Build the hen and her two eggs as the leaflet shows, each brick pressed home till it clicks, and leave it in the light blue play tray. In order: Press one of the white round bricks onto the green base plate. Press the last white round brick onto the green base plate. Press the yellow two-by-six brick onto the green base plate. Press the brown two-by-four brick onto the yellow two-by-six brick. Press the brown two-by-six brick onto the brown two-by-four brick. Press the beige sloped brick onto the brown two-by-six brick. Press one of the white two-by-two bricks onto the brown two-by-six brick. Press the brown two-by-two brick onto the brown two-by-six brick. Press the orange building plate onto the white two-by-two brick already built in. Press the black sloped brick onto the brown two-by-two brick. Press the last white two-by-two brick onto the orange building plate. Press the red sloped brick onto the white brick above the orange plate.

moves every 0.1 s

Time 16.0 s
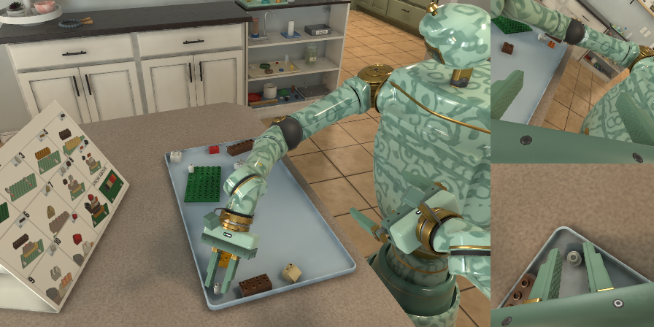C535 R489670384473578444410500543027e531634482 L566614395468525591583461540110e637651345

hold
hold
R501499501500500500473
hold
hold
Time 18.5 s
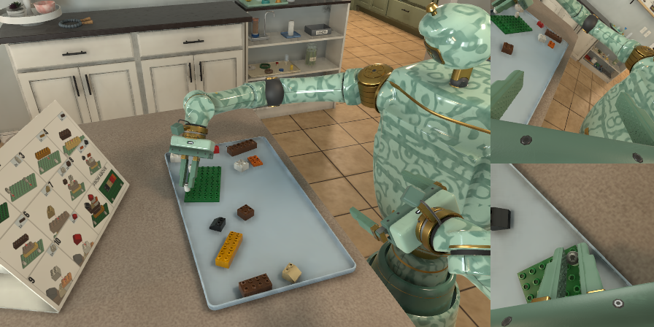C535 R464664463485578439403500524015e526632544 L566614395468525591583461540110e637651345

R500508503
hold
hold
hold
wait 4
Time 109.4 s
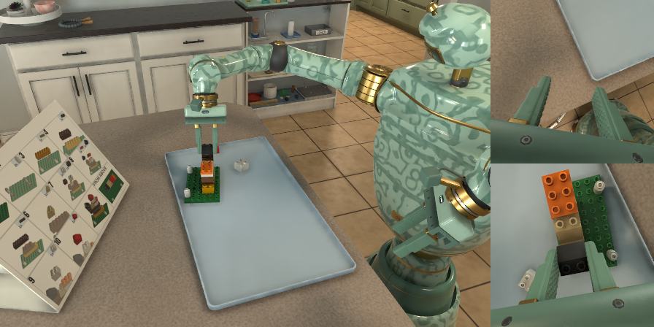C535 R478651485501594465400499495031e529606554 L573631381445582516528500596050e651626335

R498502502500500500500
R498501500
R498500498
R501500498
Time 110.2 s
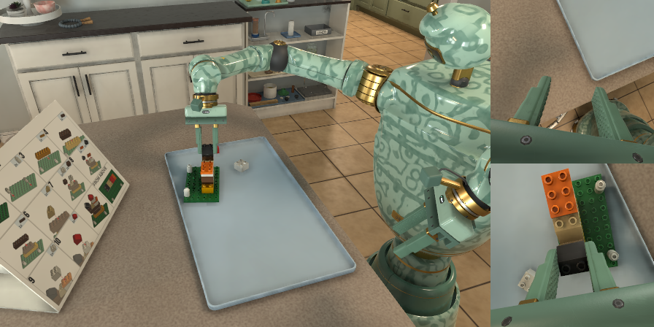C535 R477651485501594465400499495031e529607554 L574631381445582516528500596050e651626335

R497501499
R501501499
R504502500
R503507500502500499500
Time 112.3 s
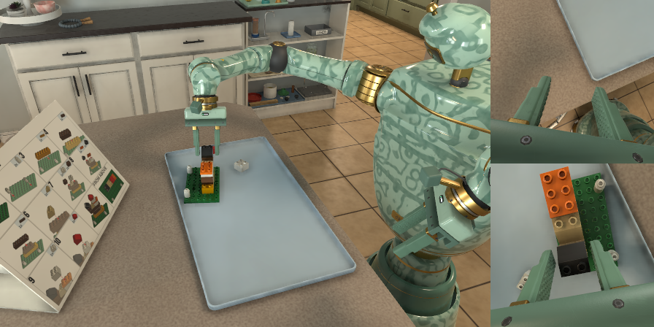C535 R477652485501594466400499495043e529607554 L573631381445582516528500596050e651626335

R500486501
R502475501500501500500
R508473504499505500500
R513478507497510500500
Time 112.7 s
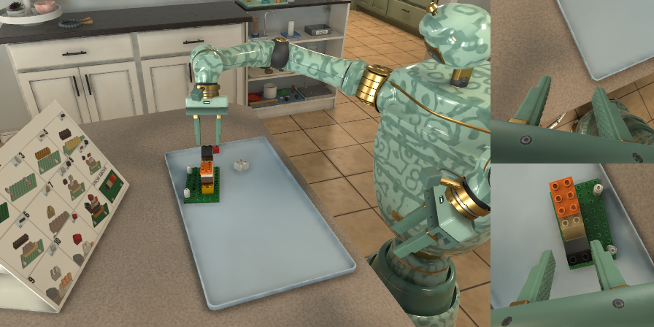C535 R479643486499593464400499501043e530604555 L573631381445582516528500596050e651626335

R516489509496515500500
R518499509496517500504
R519507509496518500500
R518511510496518501500
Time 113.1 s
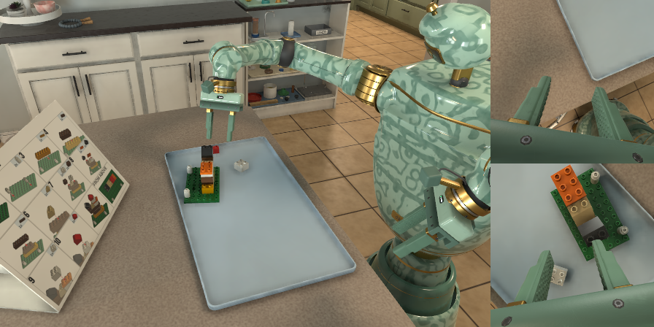C535 R487643490489591460403500526047e536607565 L573631381445582516528500596050e651626335

R518514510495519502500
R518517510495519502500
R519520510496518501500
R519523510496518501500
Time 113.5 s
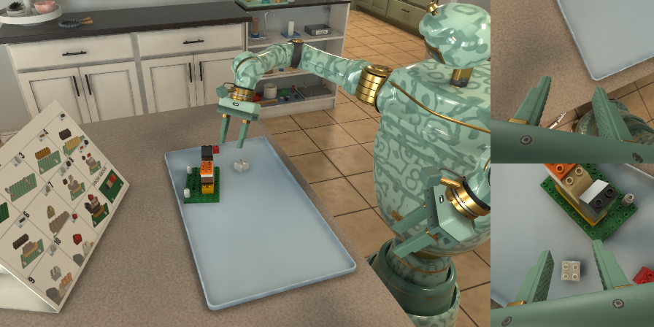C535 R494651494476588459414500551047e545612576 L573630381445582516528500596050e651626335

R517525509496517502500
R516527509497515502500
R512526507498509501500
R508523504499505501500
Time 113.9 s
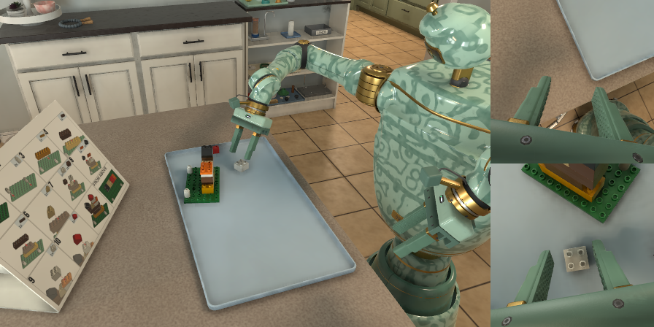C535 R500661497467586461424500565047e552615582 L573630381445582516528500596050e651626335

R504514502
hold
hold
hold
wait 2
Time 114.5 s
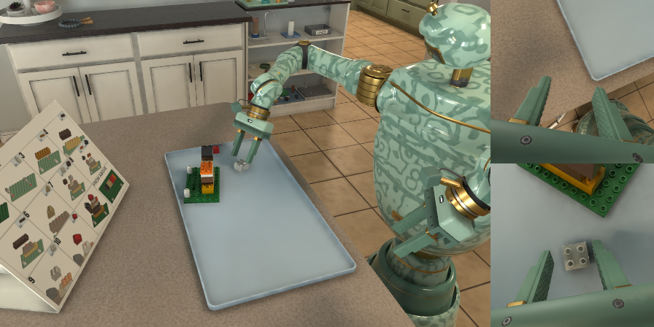C535 R500664498466586462425500567047e553615582 L573631381445582516528500596050e651626335

R499503500
R498507501500501500500
R499513501
R500517500
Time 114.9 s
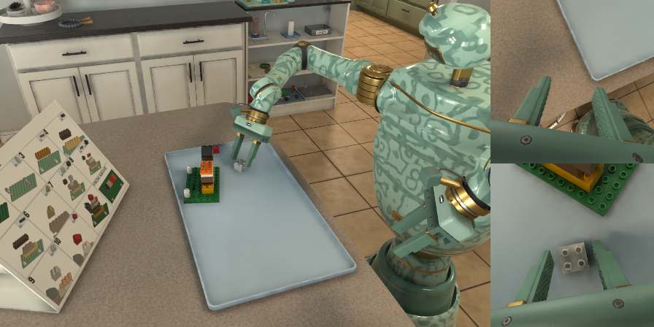C535 R500669498465586462426500567047e553616582 L573631381445582516528500596050e651626335

R501514500
R501507500
hold
hold
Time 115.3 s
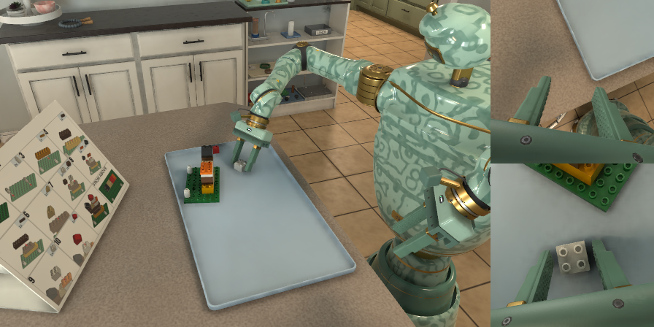C535 R500672498465586462426500567047e553616582 L573630381445582516528500596050e651626335

R500499501500500500460
R500499501500500500460
R500500500500500500469
hold
R500498500
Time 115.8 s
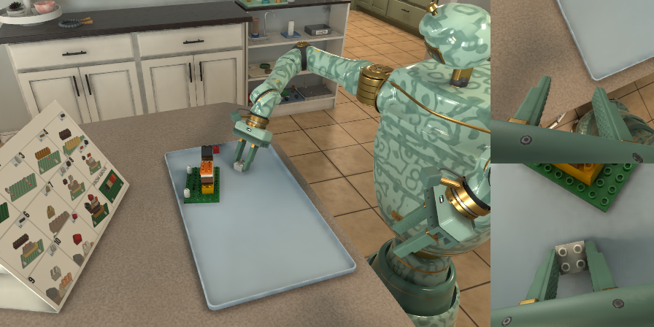C535 R500672498465586462426500567031e553616582 L573631381445582516528500596050e651626335

R500488500
R499477499500499500500
R496467494500496500500
R491461488500492500500
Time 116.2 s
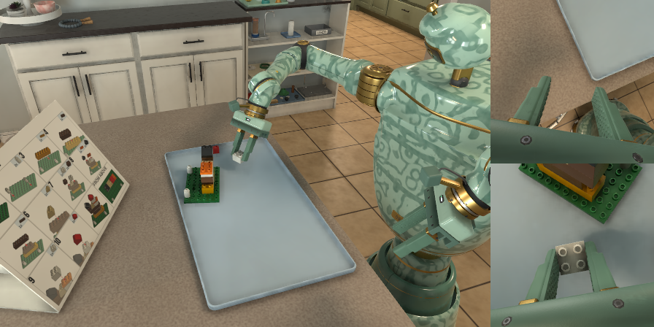C535 R498661496467586460423500564031e552615582 L573630381445582516528500596050e651626335

R487462482500488500500
R485465479500485499500e478488482
R484468478500483500500e478486479 Le499502500
R484472478500482500500
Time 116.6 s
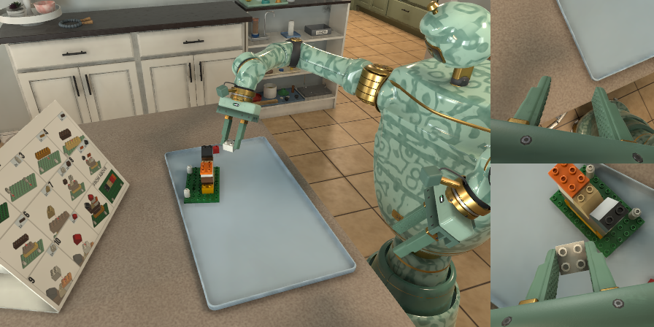C535 R492646487477586454411500545031e544611574 L574631381445582516528500596050e651626335

R484477479500482500500
R484480479499482500500
R484484479499482501500
R484487479500483501500
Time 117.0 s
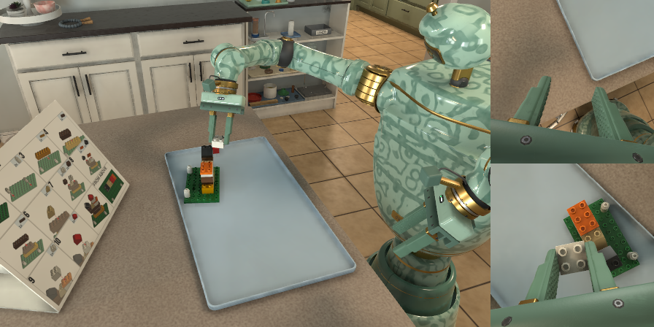C535 R486639479488586450403500523031e535607564 L573630381445582516528500596050e651626335

R484492479500483500500
R485498480500484500500
R487508482500486500500
R490517486500490501500
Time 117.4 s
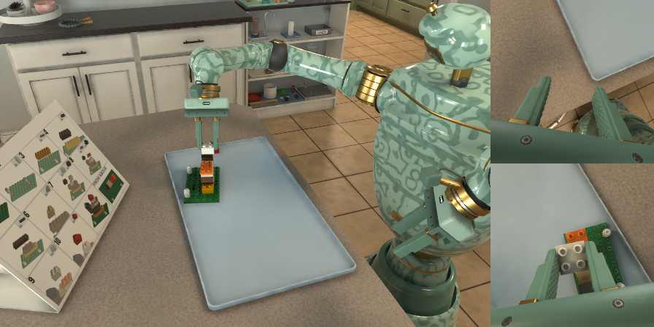C535 R479640470502586449400501498031e528605551 L573631381445582516528500596050e651626335

R494521492500495501500
R498519497
R500511500
R501504500500500500500
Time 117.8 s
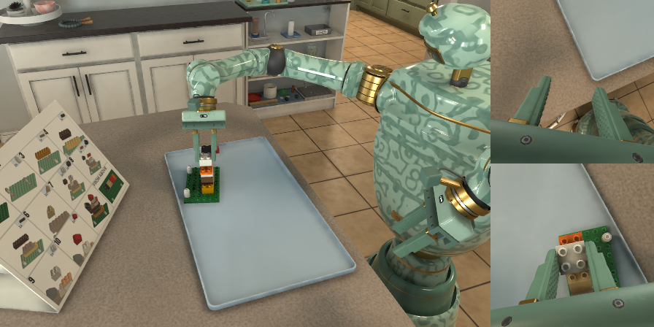C535 R478646468502586449400500495031e526607548 L573630381445582516528500596050e651626335

hold
hold
R502504501499500500500
R503508502
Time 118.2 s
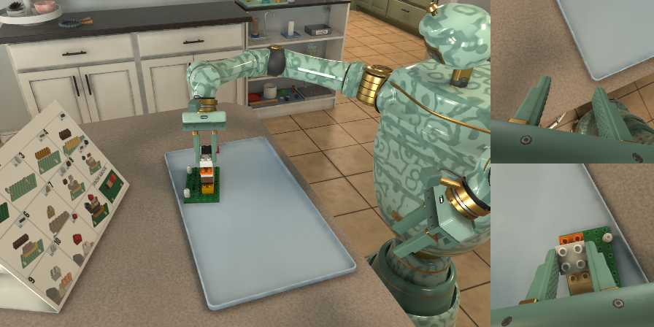C535 R478648468502585448400500495031e526608549 L573631381445582516528500596050e651626335

R501506503
R498502503500499499500
R497502501
R498502497
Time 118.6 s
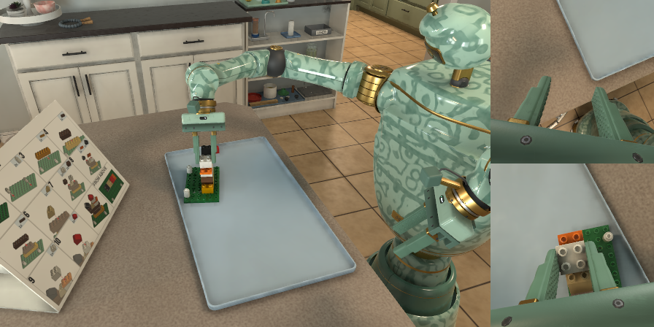C535 R478648469504585448400501494031e526609549 L574631381445582516528500596050e651626335

R502501498
R504501499
R503501501
R501501502
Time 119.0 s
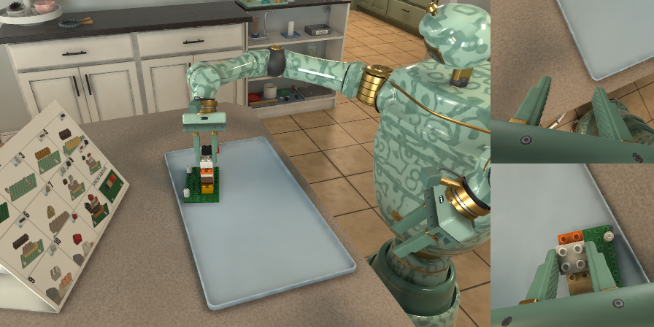C535 R478648469503585448400500494031e526609549 L573631381445582516528500596050e651626335

R499501501
R498501499
R501501499
R504502500
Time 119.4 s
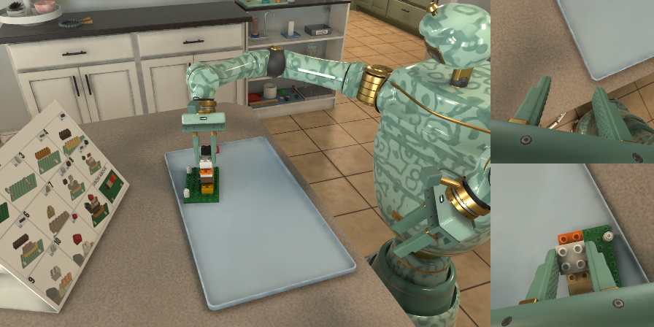C535 R478648469503585448400500494031e526609549 L573630381445582516528500596050e651626335

R503507499502500500500
R501513498503500499500
R500512498501500499500
R501510499498500499500
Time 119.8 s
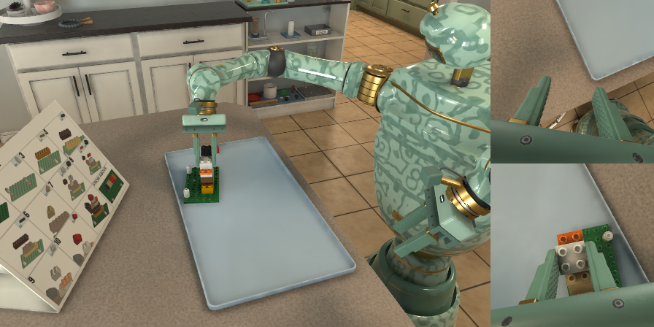C535 R478649468502585448400499495031e526609549 L574630381445582516528500596050e651626335

R501510499500500500500 L499500500
R501509499503500500500
R501505499503500499500
R501501500501500498500
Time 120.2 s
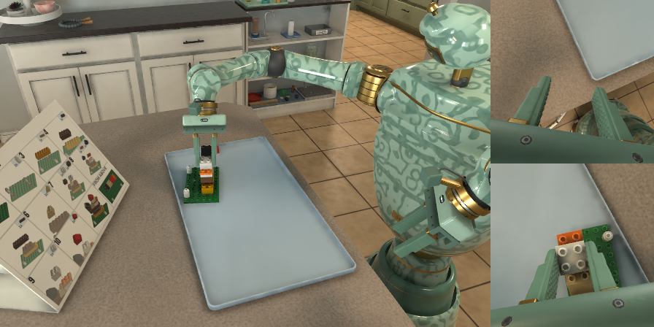C535 R478649468502586449400499495031e526609549 L574631381445582516528500596050e651626335

R501500500
hold
hold
R502500500500500499515
R502500500500499499513
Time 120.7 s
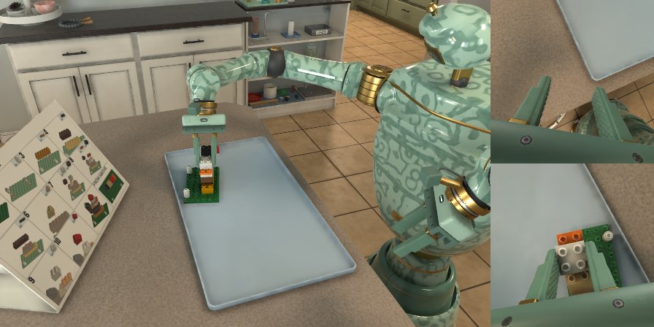C535 R478649468503586448400500495036e526609549 L573630381445582516528500596050e651626335

R501500500
R500500500500500500500
R500492501
R500479502e501487499
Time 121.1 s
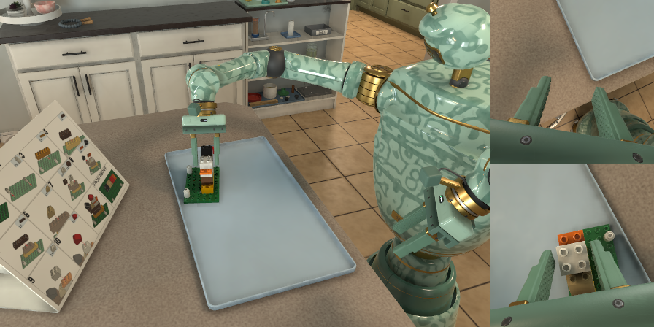C535 R478649468503586448400501495044e526609549 L573631381445582516528500596050e651626335

R500472505500504500500e503485503
R501477509501510500500
R500485512502514500500
R499490513502517501500
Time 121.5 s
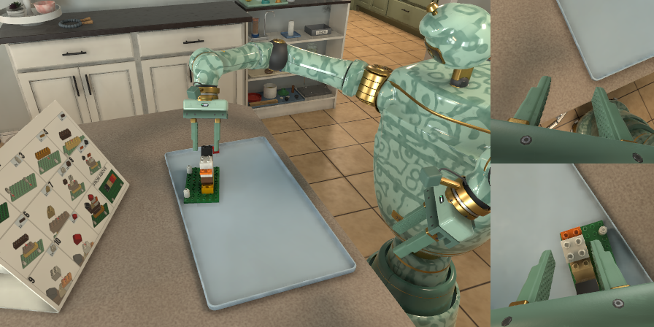C535 R478639472497586449400501507044e528604552 L573631381445582516528500596050e651626335

R500494513502519500504
R501496513502520500500
R500497512502519500500
R500498512502519499500
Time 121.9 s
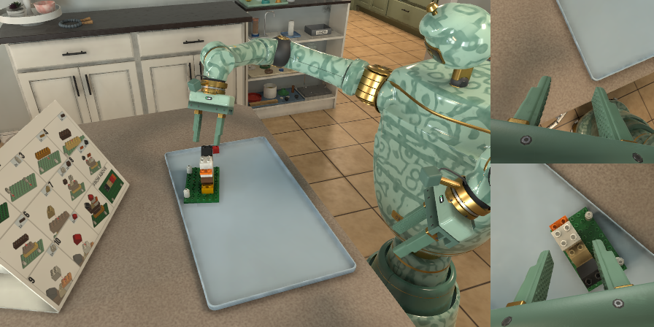C535 R478637477483588455406500535048e531604557 L573630381445582516528500596050e651626335

R500499512502519499500
R500500513503519499500
R500500512503519499500
R500500512502520499500
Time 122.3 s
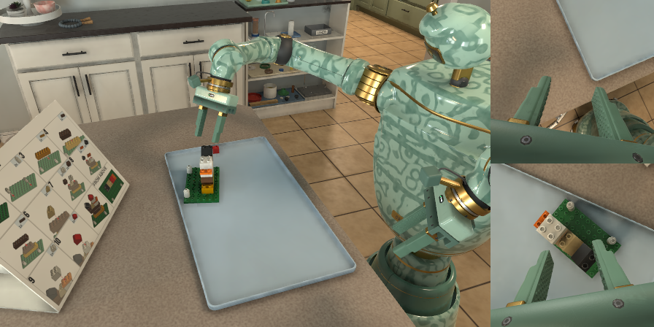C535 R478637482474589464420500559048e533603560 L573630381445582516528500596050e651626335

R500501512502520499500
R500501512502519499500
R501501512502519499500
R501501512501520498500
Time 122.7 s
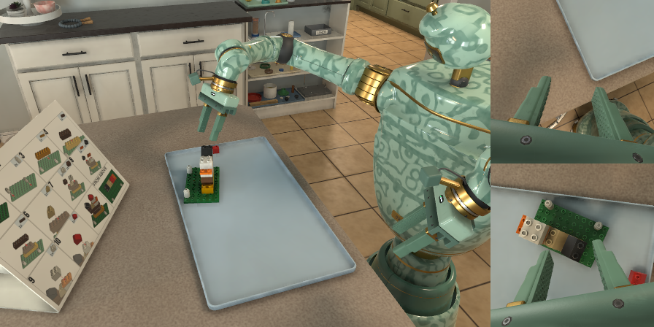C535 R478638487466591475440500580048e534603561 L573631381445582516528500596050e651626335

R501502511501519498500
R500503512501519498500
R500503512501519498500
R501503512501519498500
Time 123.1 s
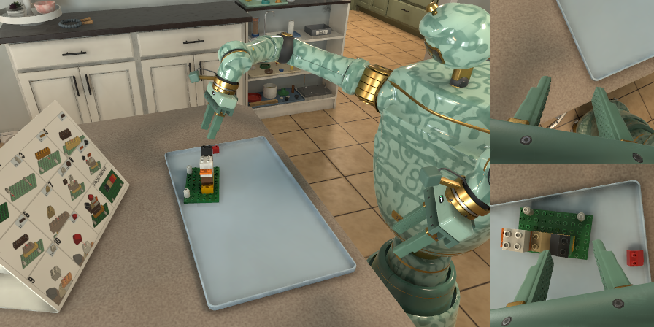C535 R477639492464592486466501594048e534602561 L573631381445582516528500596050e651626335

R501503511501519498500
R501503511501519498500e500494497
R500503511501519498500
R500503512501520498500
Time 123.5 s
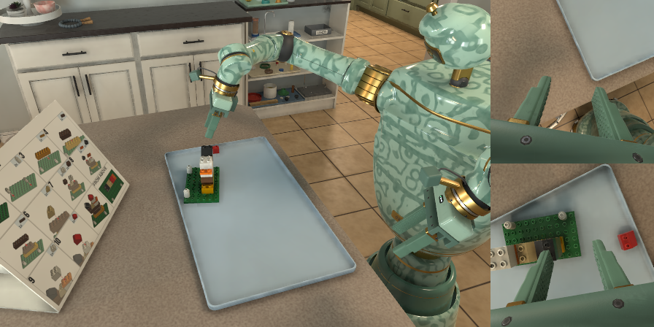C535 R478641497464593497493501600048e534601560 L573631381445582516528500596050e651626335

R501504512501520498500
R501504512500519498500
R501505512500519498500
R501505512500519498500
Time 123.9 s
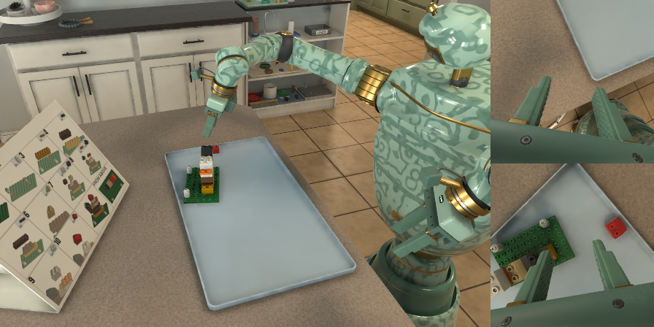C535 R478643502467594506519501598048e533601559 L573630381445582516528500596050e651626335

R500505511500519499500
R501505511499519499500
R501506512499519498500
R501506512499520498500
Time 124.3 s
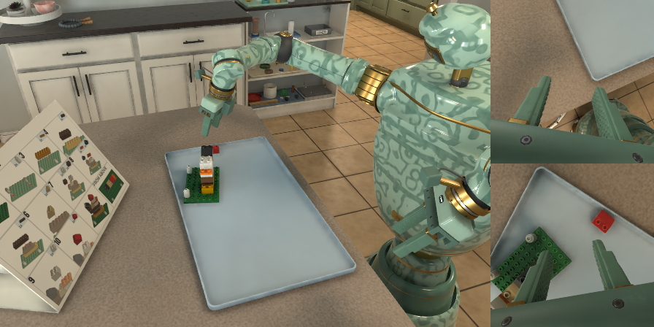C535 R478645507474595514549501587048e533601559 L573630381445582516528500596050e651626335

R501506512499519498500
R501506511499519499500
R501507512499519499500
R501508512499519499500
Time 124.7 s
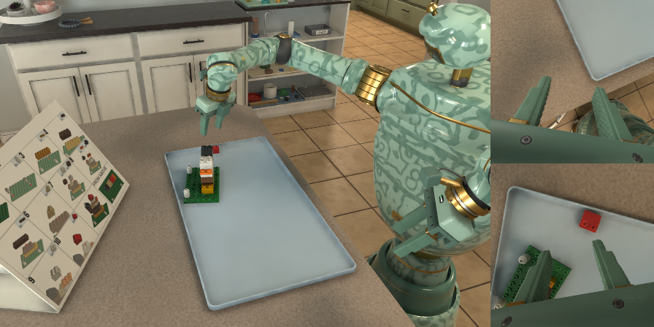C535 R478649512481596519572501570048e532603559 L573630381445582516528500596050e651626335

R500509512499519498500
R500509512498519499500
R501511512498519499500
R502512513498520499500
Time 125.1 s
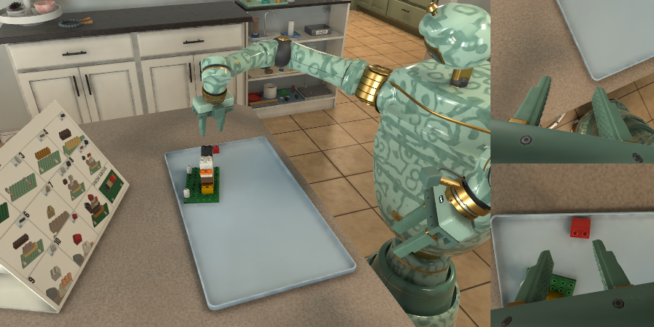C535 R478653517489597521588500547048e532605559 L573631381445582516528500596050e651626335

R501514513499519499500
R501516512499516500500
R501519510499512500500
R501521508499507500500
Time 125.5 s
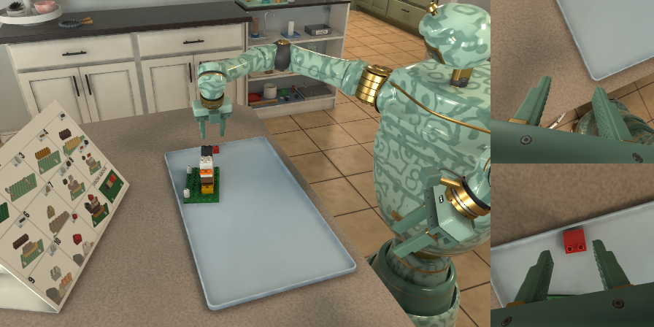C535 R478660522495598521597500524048e533608561 L573631381445582516528500596050e651626335

R500517505499504500500
hold
R501501501500500500500
R501499500
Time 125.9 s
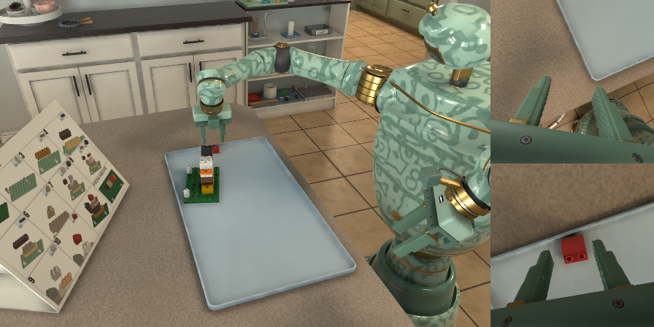C535 R478665523496598520598500521048e533610562 L573631381445582516528500596050e651626335

hold
hold
hold
R500499500
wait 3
R501506500
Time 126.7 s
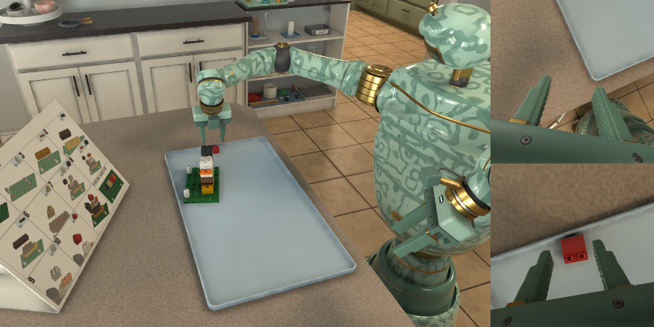C535 R478664523496598520598500521048e533610562 L573631381445582516528500596050e651626335

R502513500500499500500
R502518500
R501518500
R501513500
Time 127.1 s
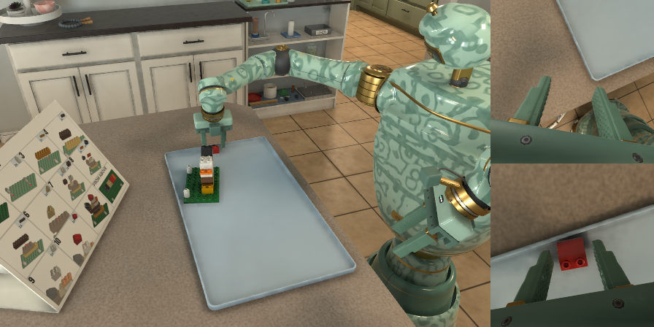C535 R478671523496598521598500522048e533613562 L573631381445582516528500596050e651626335

R500506500
R500502501
hold
hold
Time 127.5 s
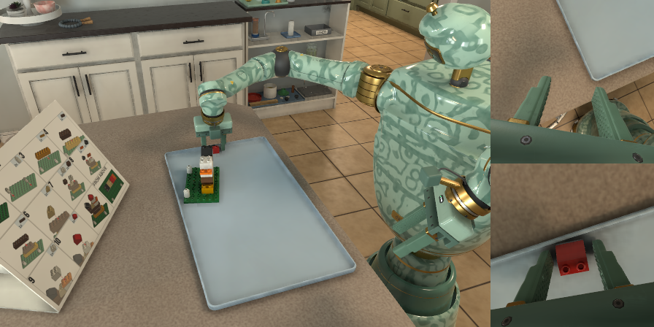C535 R478673523496598520598500522048e533614562 L573630381445582516528500596050e651626335

R501499500500500500460
R501499500500500500460
R500500500500500500466
R500500500
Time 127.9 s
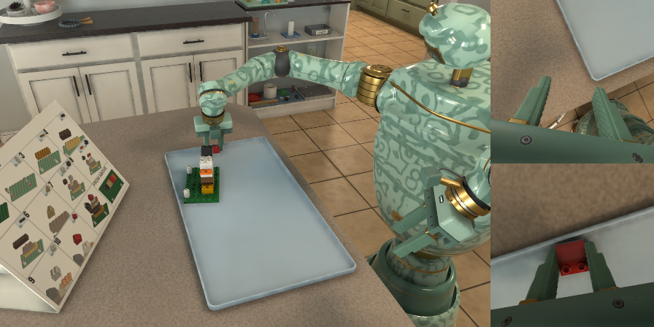C535 R478673523496598520598500522031e533614562 L573631381445582516528500596050e651626335

hold
hold
R500487499
R500475497500499500500
